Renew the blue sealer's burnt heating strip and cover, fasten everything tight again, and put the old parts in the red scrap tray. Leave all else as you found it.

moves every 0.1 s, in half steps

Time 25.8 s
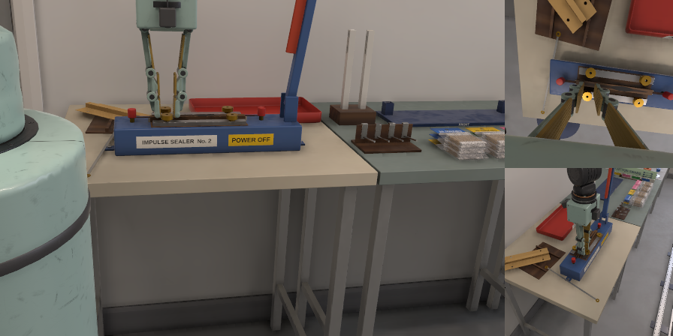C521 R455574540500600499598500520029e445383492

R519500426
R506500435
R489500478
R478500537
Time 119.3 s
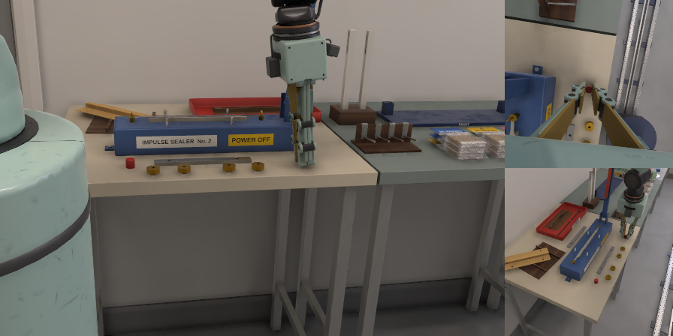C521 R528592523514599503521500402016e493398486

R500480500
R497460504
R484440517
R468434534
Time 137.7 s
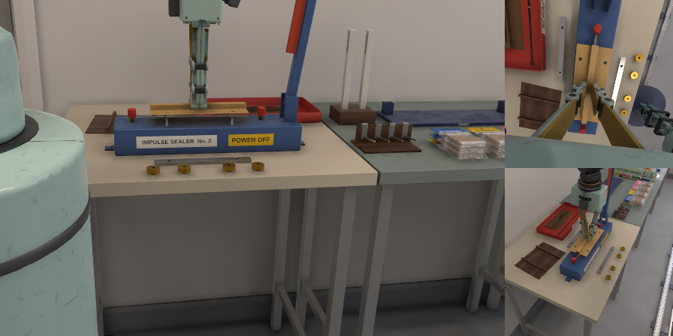C521 R471571547500600500520499402014e454383491

R500518500
R498524501503500501500
R500522500
R500522500
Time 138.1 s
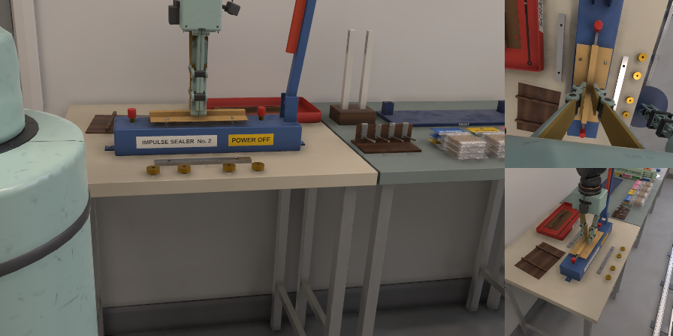C521 R470575547500600500520500402014e455386493

R500518500
R500510500
hold
hold
R500502500500500500516
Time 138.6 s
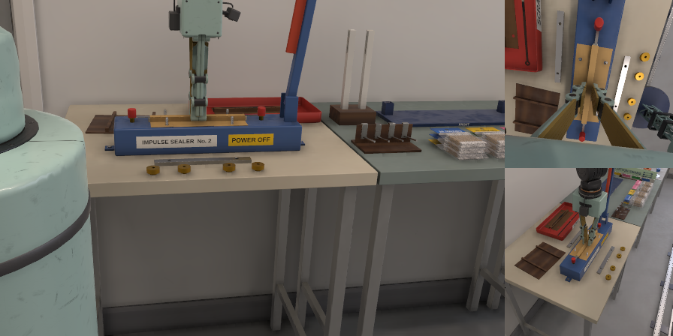C521 R470577547500600501520501402014e456388495

hold
hold
hold
hold
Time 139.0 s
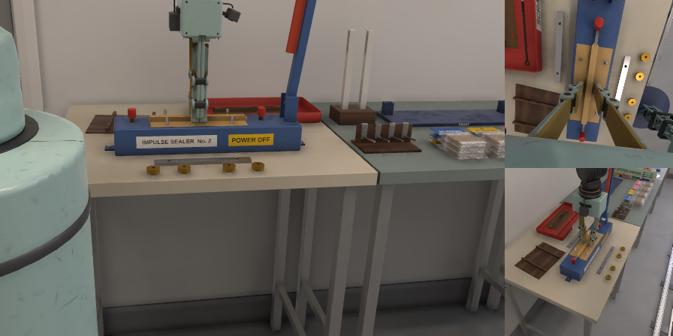C521 R471578547500600501520501402030e456388495

hold
R500498500
R503482505
R507468514500500500497
R525470541
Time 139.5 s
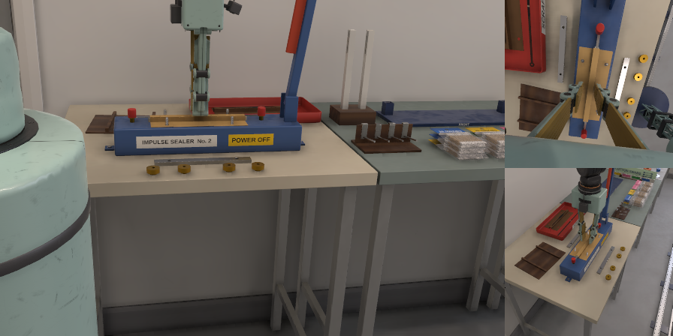C521 R472573549500600501520501402029e455386493

R542484571
R551498589
R551506589
R547518586
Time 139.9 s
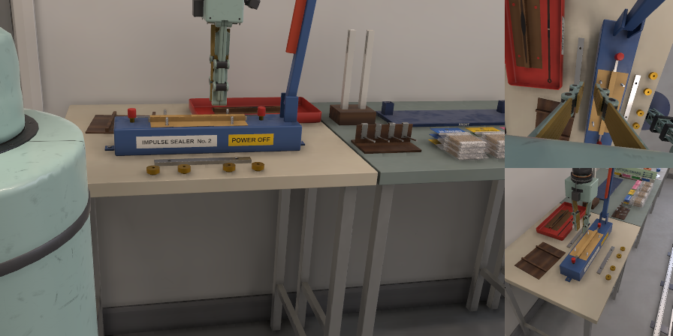C521 R480572565499600499520499402027e460393498

R541528574
R529528550
R517524530
R506512513
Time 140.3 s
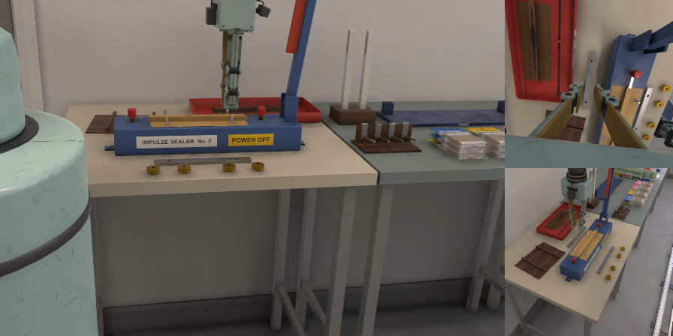C521 R487578577499600499520499402027e464403505

hold
hold
hold
R500502500
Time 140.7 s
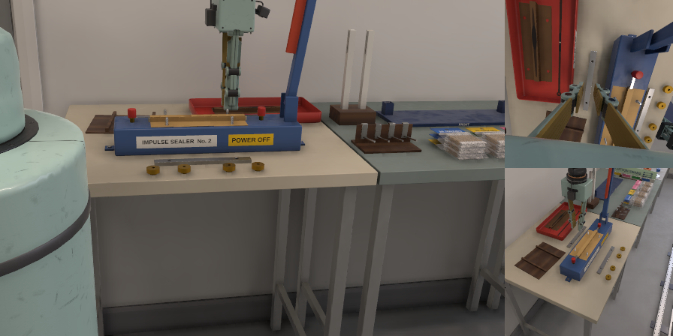C521 R487578577500600500520501402027e463403505

hold
hold
R500520500499500498503
R500540500
R500556500
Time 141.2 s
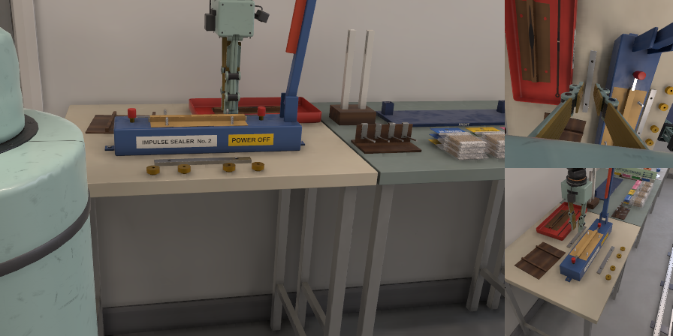C521 R487581576500600500520500402027e464406506

R502554499500500500500
R502546499
R500536500500500500479
R499516498
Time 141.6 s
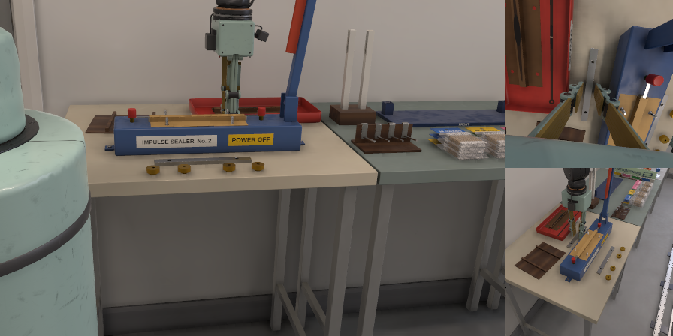C521 R487592576500600499520499402030e465413511

hold
hold
hold
hold
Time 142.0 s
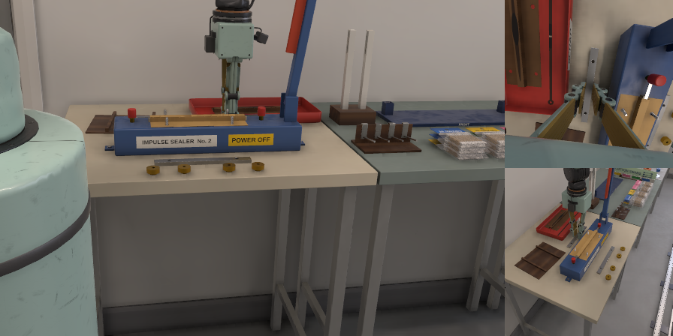C521 R487593576500600500520500402017e465413511

hold
hold
hold
R500478500
R497454499
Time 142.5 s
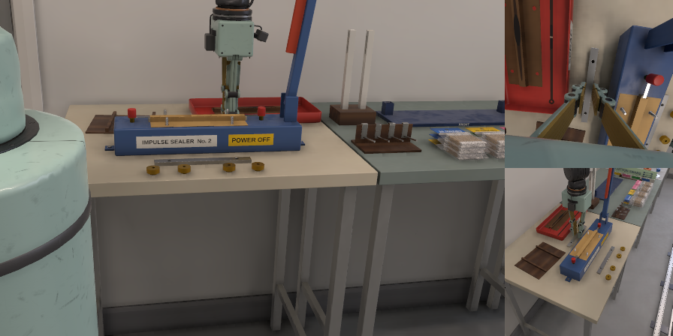C521 R487590576500600500520500402017e465412510

R488428486
R474420470
R457424450
R446440435
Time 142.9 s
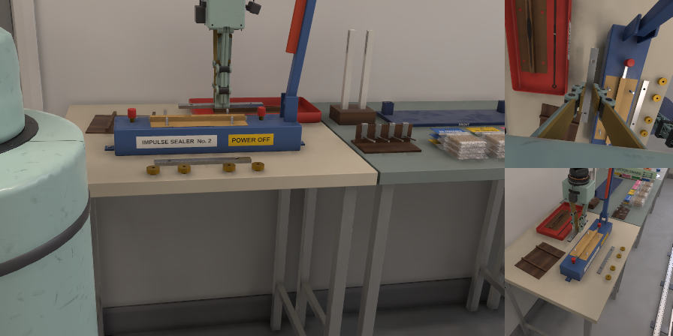C521 R481574568501600501520501402017e460397501

R439466427
R443486430
R456500446
R472502467
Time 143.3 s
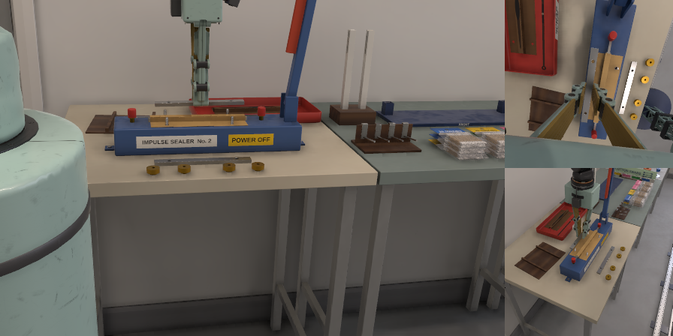C521 R470571555501600501520501402017e453387494

R488502484
hold
hold
hold
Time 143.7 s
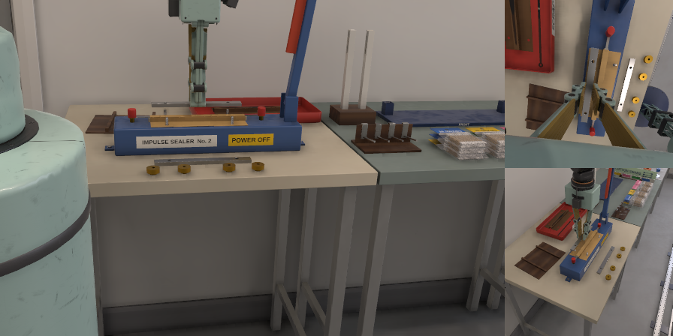C521 R469571554500600500520500402017e453387494

hold
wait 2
R498508501
R498516501
R498522501
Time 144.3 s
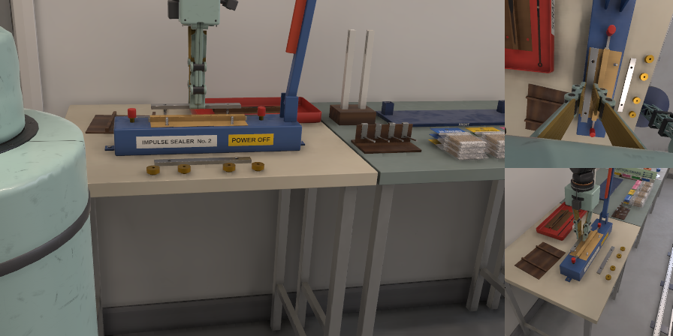C521 R469573554500600500520500402017e453388495

R500522500
R500518500503500501500
R500514500
R500506500
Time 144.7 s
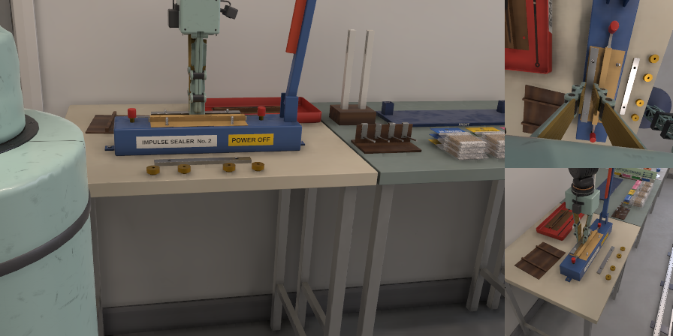C521 R469577554500600500520500402017e454390497

hold
R500500500
hold
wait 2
R501500502500500500510
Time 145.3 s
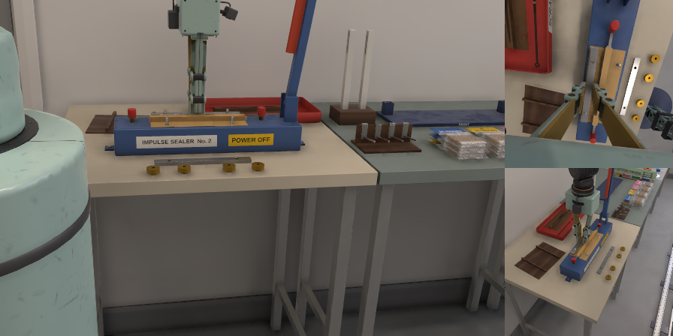C521 R469578554500600500520500402017e454391498

R499500503500500500504
hold
hold
hold
hold
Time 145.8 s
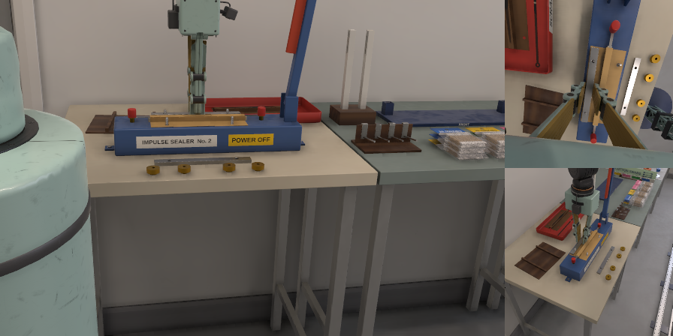C521 R469578555500600500520500402021e454391498

R500486500
R501474497
R504472485
R506480468500500500509
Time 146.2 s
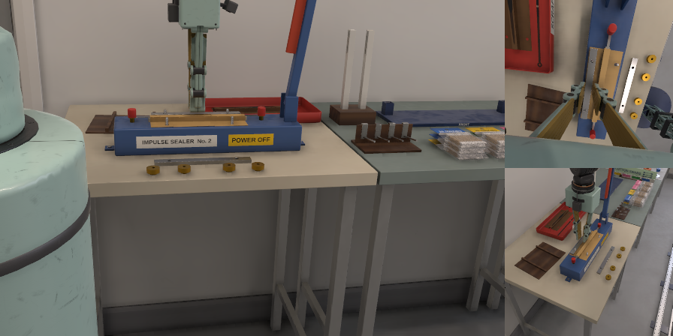C521 R469574553500600501520501402021e453387495

R509488442
R514494420
R517502407
R519508403
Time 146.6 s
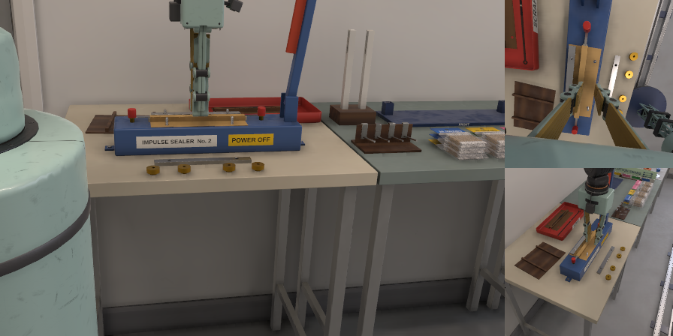C521 R472572538500600502520502402030e457381488

R516516412
R514524424
R508528449
R505522473
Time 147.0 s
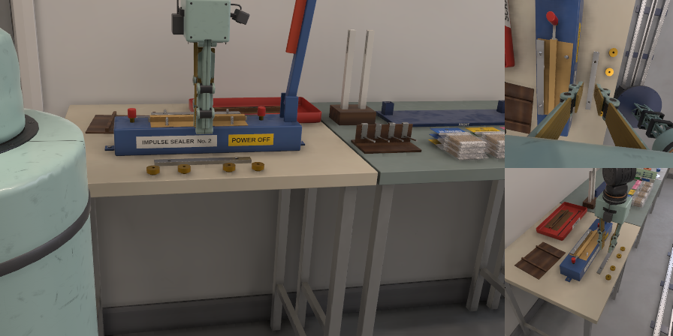C521 R476577522500600502520502402030e462380485

R502512490
hold
hold
R498500501
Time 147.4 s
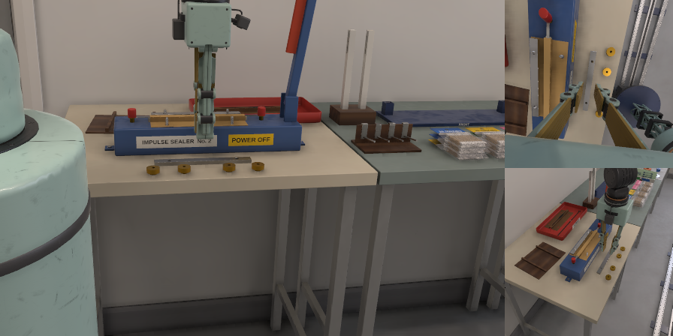C521 R476578521500600501520501402030e463381486

hold
hold
hold
R500520500
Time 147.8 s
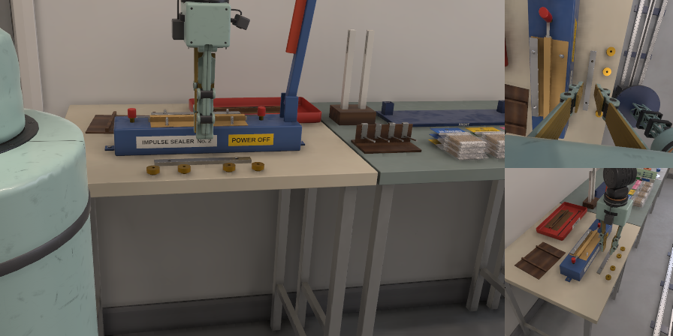C521 R476578521500600501520501402030e462382486

R500540500
R500556500
R502556499
R500546500500498500500
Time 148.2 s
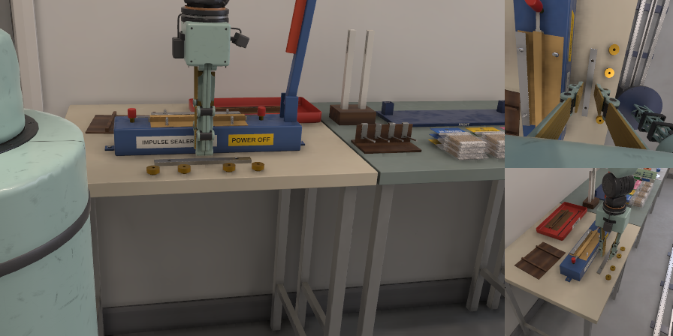C521 R476588521500600500520500402030e465390493

R500532500500498500479
R499514498
hold
R501500502
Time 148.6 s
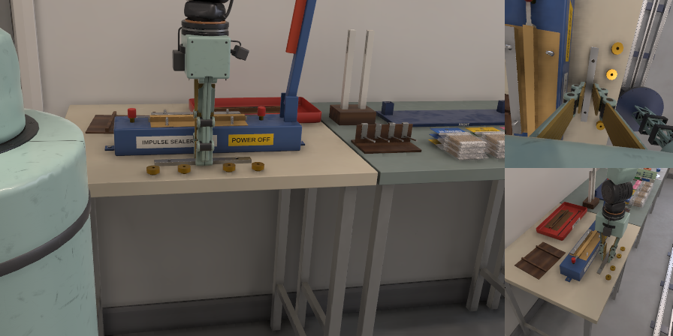C521 R476593521500600500521500402017e466393496

hold
hold
hold
hold
hold
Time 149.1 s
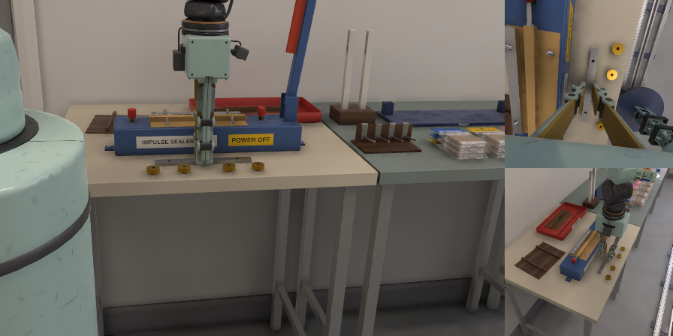C521 R476593521500600500521500402017e466393496

R500484500
R500464500
R498440505
R495426518
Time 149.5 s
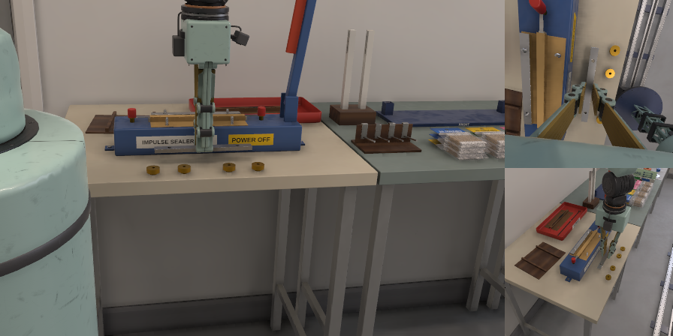C521 R476584522500600501521501402017e464388491

R493422535
R492430551
R491458563
R490482565
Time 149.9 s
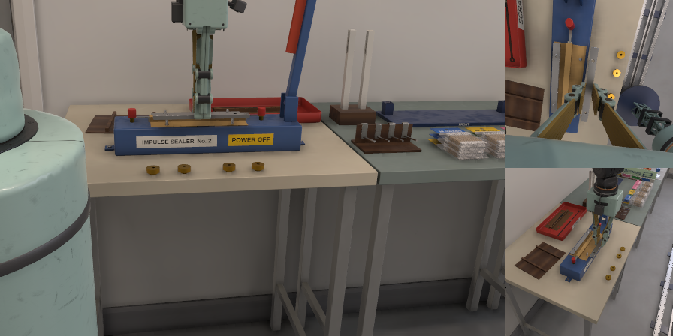C521 R473571533500600499521499402017e458380486

R491500554
R494502532
R498500514
R500500504
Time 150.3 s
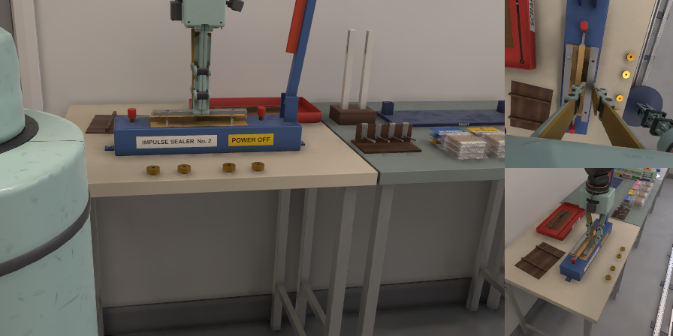C521 R472572539500600500521500402017e456382488

hold
hold
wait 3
R497508499
R497516499499502498500
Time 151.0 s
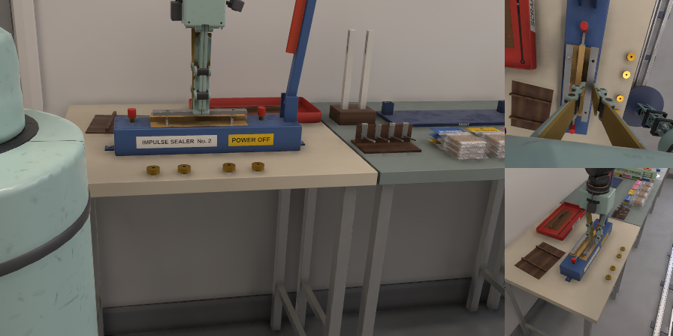C521 R472572539500600500521500402017e456382489

R498522501
R498520501
R500518500
R500516500
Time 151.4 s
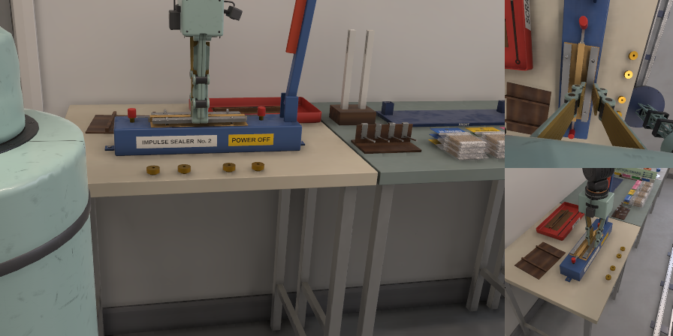C521 R472576539501600499520499402017e457385492

hold
hold
hold
hold
R501500497
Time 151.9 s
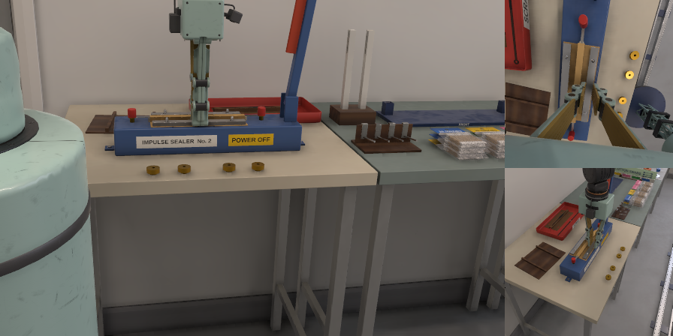C521 R472578539500600500520500402017e457386492

R501500497500500500510
R501500497500500500504
hold
hold
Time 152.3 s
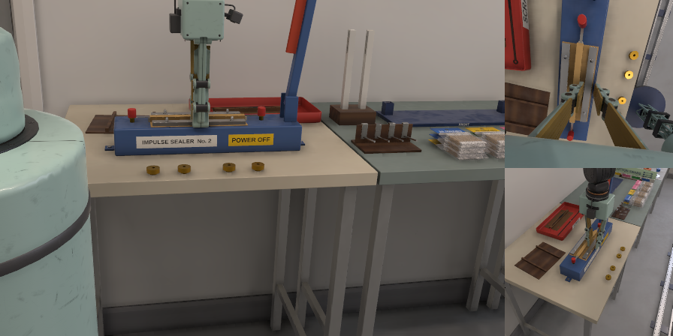C521 R472578538500600500520500402026e457386492

hold
hold
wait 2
R500488500
R502476499500498500521
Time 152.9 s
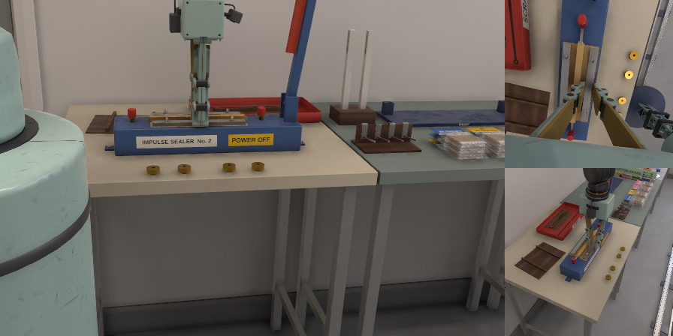C521 R472577539500600500520500402021e457385492

R505470491500486500500
R511478481500470500500
R522488467500448500500
R529494455500432500500
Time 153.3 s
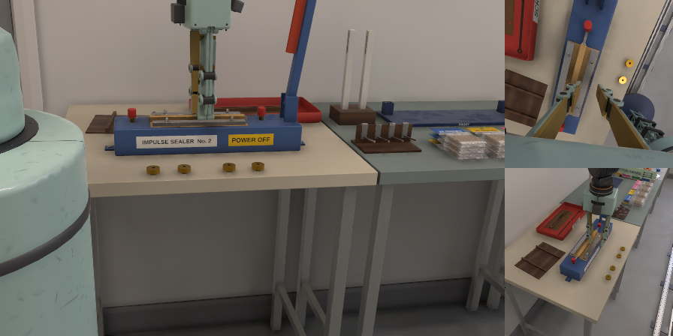C521 R474572535501600500541500409042e458381487

R531502449498428501500
R530506452498428501500
R530514452498426501500
R530522452499426498500
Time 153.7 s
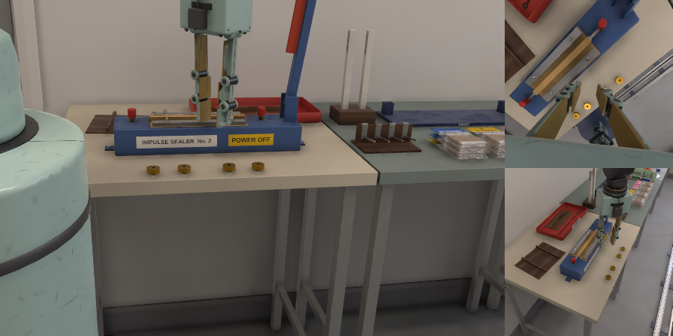C521 R481573524500600500583501444042e465379483

R530532452499428498500
R528538453497426499500
R528538453497428499500
R523530464499446498500
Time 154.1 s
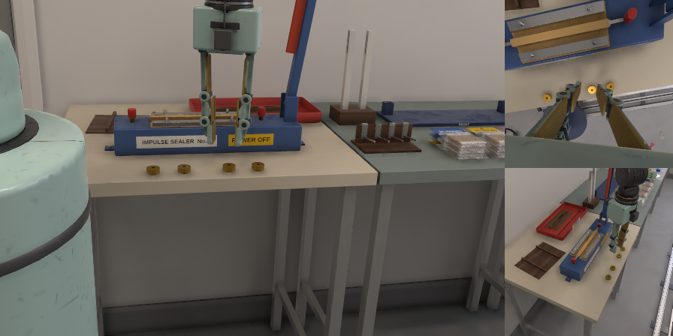C521 R488581514500600500600500494042e473383483

R514518475499466498500
R505508488499484498500
hold
hold
